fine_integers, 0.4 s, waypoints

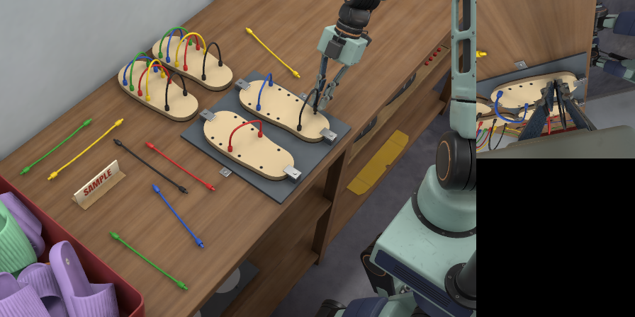R 437 -158 68, -1 46 -89, -100 0 1, 10. Base. Camera -46 761 1191, 38 -46 -80, -77 -63 0
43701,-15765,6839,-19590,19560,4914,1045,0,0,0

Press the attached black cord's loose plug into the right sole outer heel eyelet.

43617,-15813,5937,-19591,19563,4911,0,-8,0,1
